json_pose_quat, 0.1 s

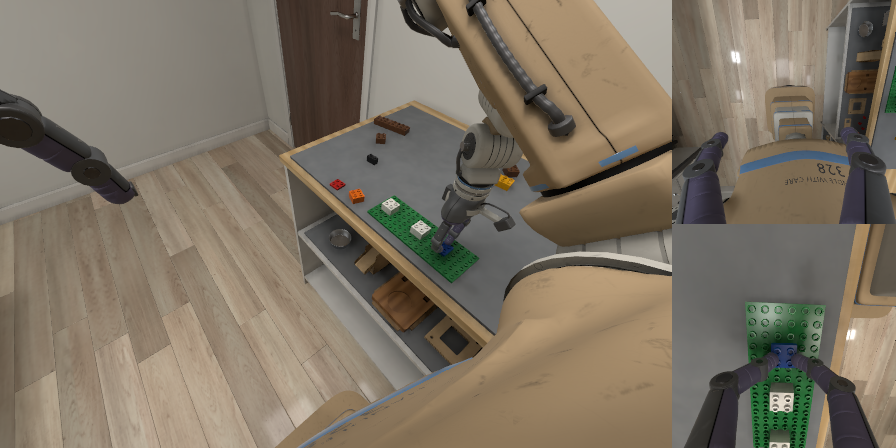R 233 -460 43, 0 0 -100, 0 100 0, 14, tips 0 -14 146, 0 16 147. L 279 51 399, 0 0 -100, 0 -100 0, 126, tips 0 75 146, 0 -74 147. Base. Head -38 48. Camera 88 -50 510, 53 -41 -74, -62 -79 0
{"right": {"position": [0.233, -0.460, 0.043], "rotation": [0.000, 0.002, 1.000, 0.000], "gripper": 0.014, "thumb": [0.000, -0.014, 0.146], "index": [0.000, 0.016, 0.147]}, "left": {"position": [0.279, 0.051, 0.399], "rotation": [0.001, -1.000, 0.000, 0.001], "gripper": 0.126, "thumb": [0.000, 0.075, 0.146], "index": [0.000, -0.074, 0.147]}, "base": [0.000, 0.000, 0.000], "head": [-0.663, 0.836]}

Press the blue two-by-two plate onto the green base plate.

{"right": {"position": [0.233, -0.460, 0.040], "gripper": 0.000, "thumb": [0.000, 0.000, 0.140], "index": [0.000, -0.006, 0.138]}}
